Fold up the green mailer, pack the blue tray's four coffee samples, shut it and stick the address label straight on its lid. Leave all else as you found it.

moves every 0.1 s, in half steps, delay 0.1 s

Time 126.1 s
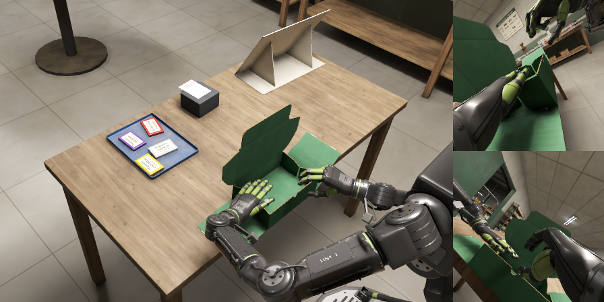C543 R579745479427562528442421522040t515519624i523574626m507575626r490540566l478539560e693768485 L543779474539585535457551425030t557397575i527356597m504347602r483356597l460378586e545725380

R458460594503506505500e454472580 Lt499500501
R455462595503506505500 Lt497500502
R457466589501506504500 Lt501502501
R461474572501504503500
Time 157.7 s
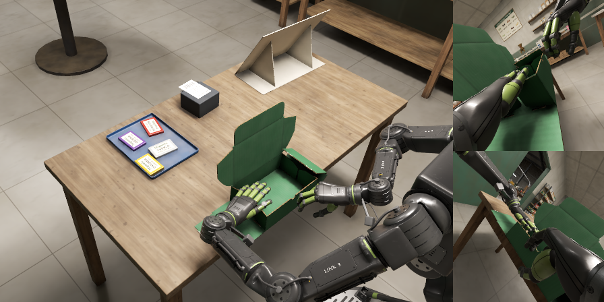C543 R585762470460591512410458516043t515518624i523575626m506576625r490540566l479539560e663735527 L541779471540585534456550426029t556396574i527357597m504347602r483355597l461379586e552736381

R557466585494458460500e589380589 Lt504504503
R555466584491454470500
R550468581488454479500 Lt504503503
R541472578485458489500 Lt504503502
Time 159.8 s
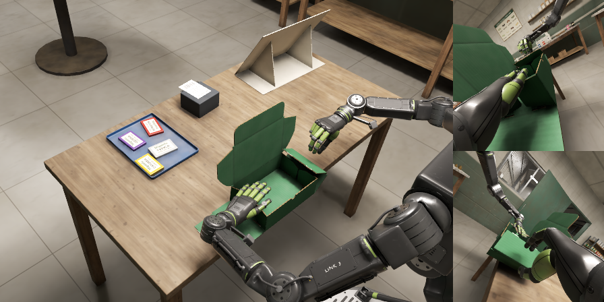C543 R597752526453579460440438449043t515517625i523575626m506576625r490541566l479539560e703722542 L541779472540585534456550426029t553396574i527357597m504347602r483355597l460377585e552735381

hold
Lt503502502
Lt503503502
R499504497499500502500
R494528492493500508500
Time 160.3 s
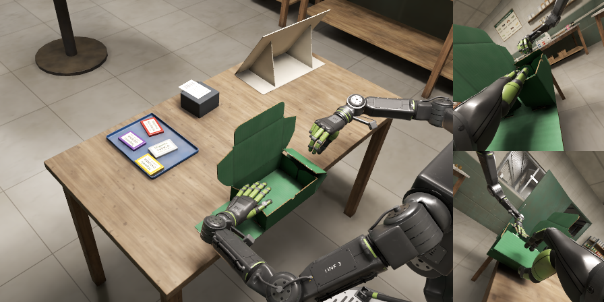C543 R597752525453579460440438449043t515517625i523575626m506576625r490540566l479539560e703722542 L542779471540585534456550426029t554396574i527357597m504347602r483355597l460377585e552735381

R486548485490500512500 Lt503502503
R478540476 Lt505503503
R470516474503500499500e474520490 Lt504502503
R466498468507500492500e472500502 Lt504504503
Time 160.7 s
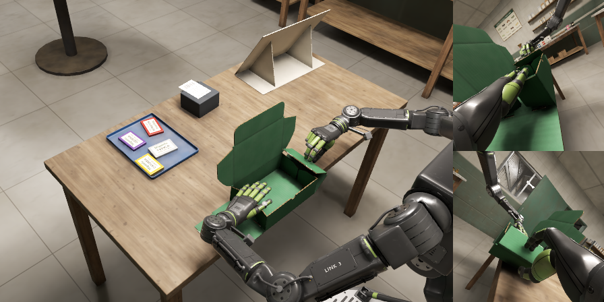C543 R593760522449574457444433452043t515517625i523575626m506576625r490541566l479539560e700730539 L542779471540585534456550426029t556396574i527357597m504347602r483355597l460377585e552735381

R465490466510500488500 L508524494t504504503
R464488468510500488500 Lt504504503
R466488468509500490500 Lt504502502
R468492467509502492500 Lt506503501
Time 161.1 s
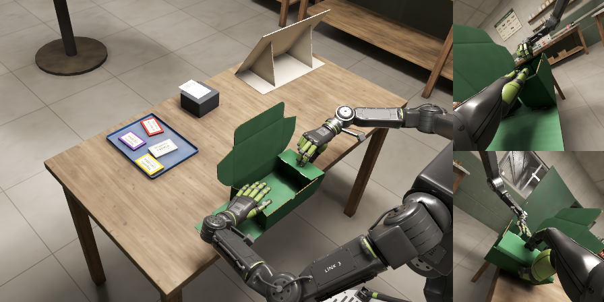C543 R587759516454580461439440448044t515517625i523575626m506576625r490541566l479539560e694728540 L542779472540585534456550426029t555397575i527357597m504347602r483355597l460377585e552735381

R470496468509502490500t501501500 Lt505503501
R476506478516500482500t501502500 Lt504503502
R481514486520498477500e457452516 Lt503503502
R490510493513498485500t500503500 Lt506503502
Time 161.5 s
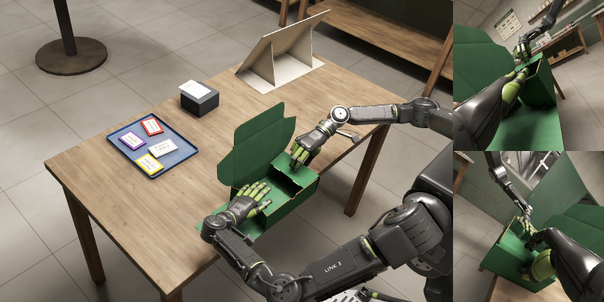C543 R581760511464588470432453443045t515515625i523575626m506576625r490541566l479539560e687723542 L542779472540585534456550426029t556396574i527357597m504347602r483355597l460377585e552735381

R497504497t500504500
Rt500505499
R501502498500500500500i501501499 Lt502503503
Rt500505499
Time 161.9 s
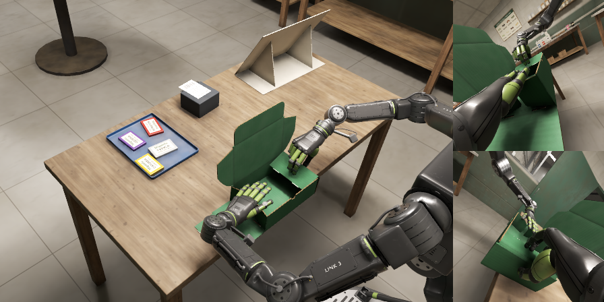C543 R580761511468591473431459441045t516516624i523576626m506576625r490541566l479539560e683718543 L542779472540585534456550426030t558397574i527357597m504347602r483355597l460377585e552735381

Rt499505500 Lt501502503
Ri500499500m500498500 Lt502502502
R499500497503500499500t500508499i499496500m500496499r500500498l500500498 Ll500502502
R495502494507500492500
R494506492511500487500r500500498l500500498
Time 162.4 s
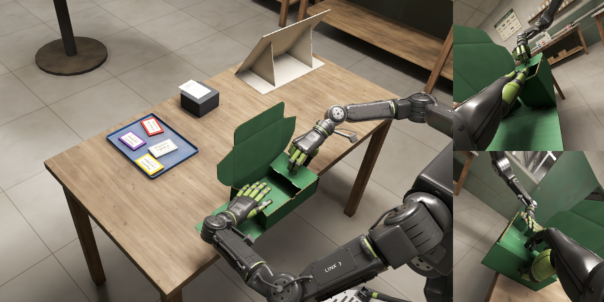C543 R580761510469591474430460441044t515517624i524575625m506576625r490541566l479539560e683718543 L542779471540585534456550426029t555396574i527357597m504347602r483355597l460377585e552735381

R494506492512500487500i500499500r500500498
R495504494512500487500m500499500 Lt502503503l501502503
R497506495510500488500l500500499
R499506496509500490500t500508499i500499500 Lt502503503l501502503
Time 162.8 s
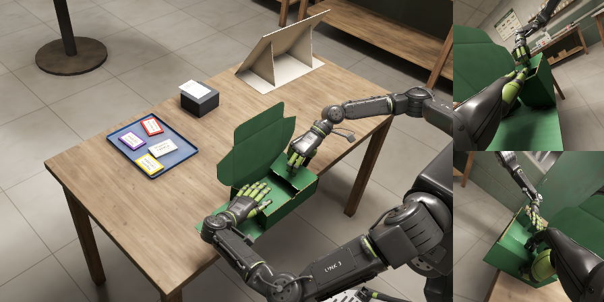C543 R580762510477596481427470438040t515518624i523573625m506573624r490540563l479539558e678712544 L542779471540585534456550426029t555396574i527357597m504347602r483355597l460377585e552735381

R501506498510500488500t500510499i500497500m500497500r500500499 Lt502502503
R501506498508500488500t501510499i500496500m500496500l501500499
R501506498507500490500t501511499i500495499m500494499 Lt500501502
R502506501509500492500t501512498i499494499m500494498r500501499l500501499 Lt501502502
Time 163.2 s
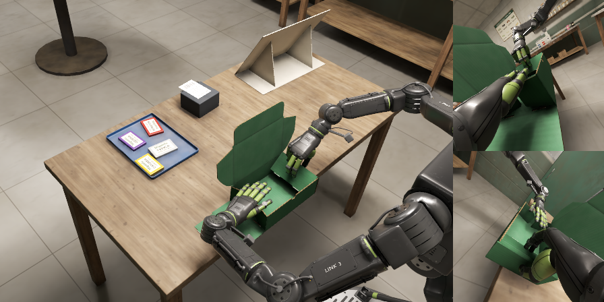C543 R580763510487598489425483437035t515522624i524571625m506572625r490540562l479539557e675708545 L542779471540585534456551426029t555396575i527357597m504347602r483355597l460376584e552735381

R502506501507500492500t501513498i499494499m499494498
R502508501507498492500t501513497i499494499m499494499 Ll502503504
R503508499507498492500t501513497i500494499m500495499r499500499l500500499e485484500 Lt502502502
R503508499504500493500t500514497i500493499m500495499 Lt501502502
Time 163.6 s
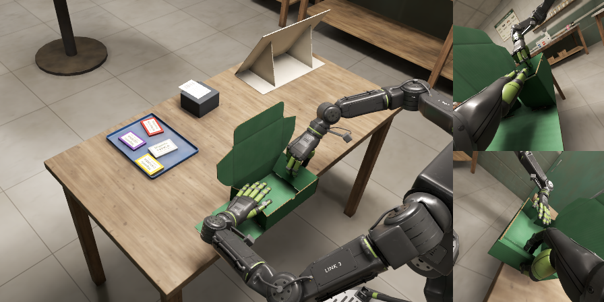C543 R580764511492600494424490436027t516526623i523567624m506568624r490541561l478540556e672706545 L542779471540585534456551426029t554396575i527357597m504347602r483355597l460376584e552735381

R503508499504500495500t500514497i500493499m500494499 Lt500501502l501504504
R504508501504500495500t501514497i499493499m500494499r500501499 Lt500501502l501505505
R504508501504500495500t501515496i499492498m500493499l501500499 Lt499501502
R503506499503500497500t501515495i499492497m500493498 Lt501502502l500502502
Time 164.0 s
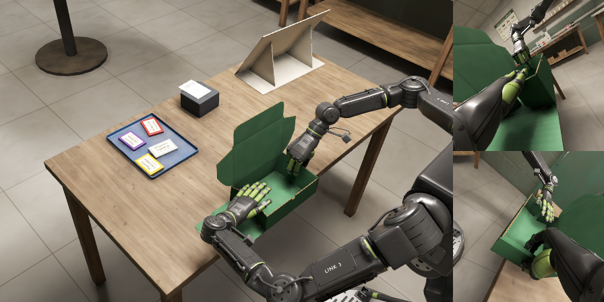C543 R582765512498600499424497436015t516532622i523562624m506563624r490541560l478540555e670703545 L542779471540585534456551426028t553395575i527357597m504347602r483355597l461378586e552736381

R501504498t501516495i499491497m500493498r500500499 Lt501502502l500502502
Rt501516495m500494498
Rt501517495i499493498m499494498r500500499
Rt501518494i499492498m499493498l500501499 Lt501501502
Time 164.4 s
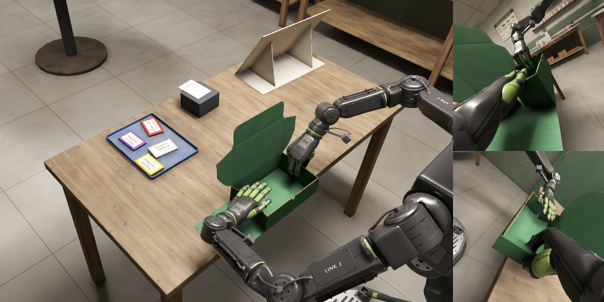C543 R582766513499600500423500436006t516537622i523557623m506558623r490542559l479540554e670702545 L542779471540585534456550426028t552395574i527357597m504347602r483355597l460379586e552736381

Rt502519493i499491497m499492497
Rt502521492i499490497r500501499 Lt500501502
Rt502522491m500492496 Lt498501502
Rt502523490i498490496m500492496l500500499
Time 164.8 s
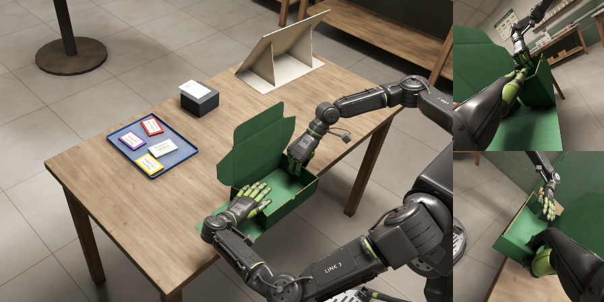C543 R582766513499600500423500436004t515537622i523556623m505557623r490542559l478541553e670702545 L542779471540585534456550426028t552395574i527357597m504347602r483355597l460379586e552736381

Rt502524490m500491496r500500499 Lt500502502
Rt502525489i498489495m500491495 Lt500502503l501501502
R499504496497498503500t503526488m500490495r500500499
R503506499485498514500t502521491i499491496m499493496r500501499l500501499 Lt502502503l501501502
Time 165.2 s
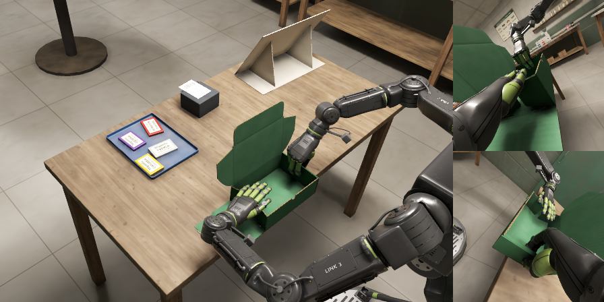C543 R582766513499600500423500436004t515537622i523556624m506556624r490542558l478541552e670702545 L542779471540585534456550426028t549395574i527357597m504347602r483355597l460378586e552736381

R504510499476500524500t501517493i499493497m499495497r500501498 Lt501501502l501501501
R504516499481500519500t501514495i499495498m499496498
R501522496t500511497m500496498
R499526496t500508498i498494498
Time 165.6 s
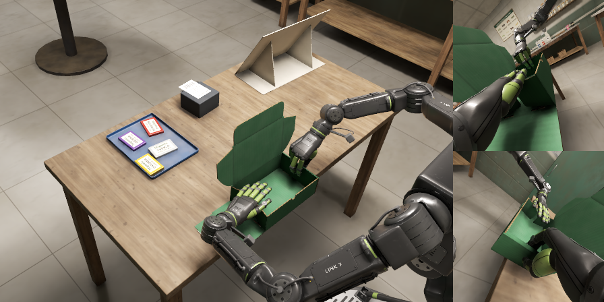C543 R583766513487599489425483437004t516539622i524557624m506558624r490543556l478542551e677709545 L542779471540585534456550426027t550394574i527357597m504347602r483355597l460377585e552736381

R499530496t501510497i499497499m500496498 Ll500501502
R501530496t501510497
R501530496m500498499
Rt501510497 Ll500502502
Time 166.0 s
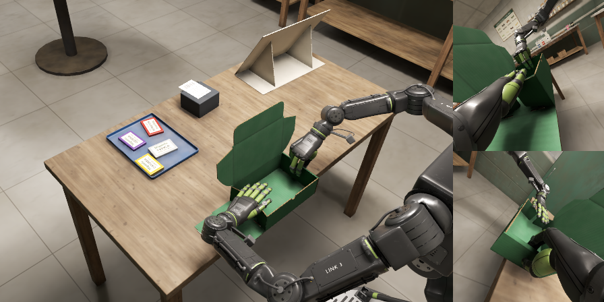C543 R582766513485598489425481436005t515537623i523556624m506557623r490544555l478542551e677710545 L542779471540585534456550426027t549394574i527357597m504347602r483355597l460376584e552736381

Rt501509497
Ri499498499 Ll501502502
Lt502502503l501502503
Rt501514495i499496498m499496498r500499501 Ll501502503
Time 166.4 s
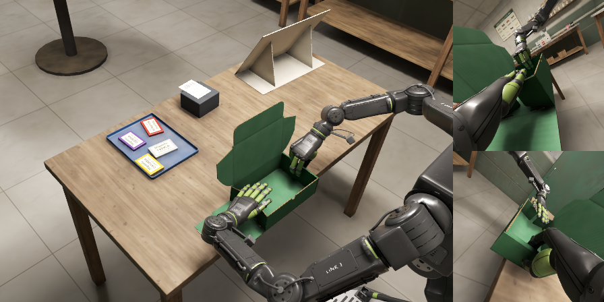C543 R582766513484598490425481436005t516536623i523556624m506557623r490544555l478542551e677710545 L542779471540585534456550426027t549394574i527357597m504347602r483355597l460377585e552736381

R501532496t503525489i499490496m499491495r500499502
R501534496t504531485i498487495m499488494 Lt501502502l501502503
R501536496t504532484m499487494r499500501 Lt501502502
R501538496 Lt502503502l500502502
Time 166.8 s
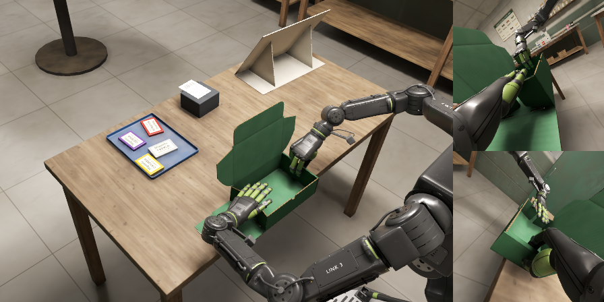C543 R582766513484598490425481436004t516537622i523555623m506556623r490543555l478542551e677711545 L542779471540585534455551426028t550395575i527357597m504347602r483355597l460376584e552736381

Ri498487494 Lt501501502l500503504
Ll500504505
hold
R501538496498500493500 Lt502502500
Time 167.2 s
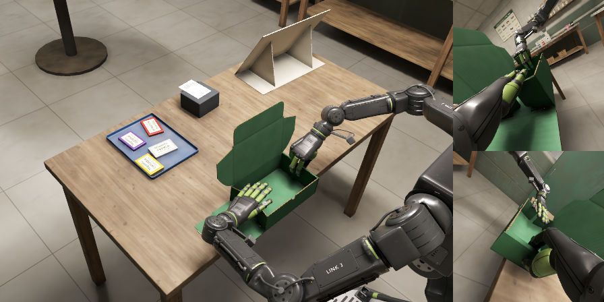C543 R582766513484598490425481436003t516537622i522555623m505556623r490544555l478542551e677711545 L542779471539585535455551426028t551395575i527357597m504347602r483355597l460376584e552736381

R499536496504500487500 Lt500501500l501503503
R498536493510500480500 Lt503502500
R498534493514500477500 Lt505502501l501504504
R497534495511500478500e463482492 Ll501504504
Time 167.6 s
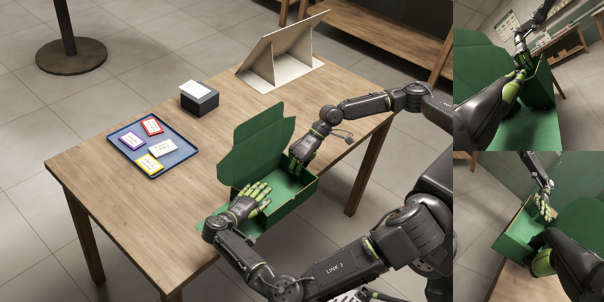C543 R582767513491600496424491435003t515537622i522555623m505555623r489543555l478542551e674708545 L542779471539585535455551427028t550395575i527357597m504347602r483355597l460377585e552736381

R499532496507500485500 Lt503501501l500503502
R501532498 Ll500503502
Lt501501500l500503501
Ll500502500
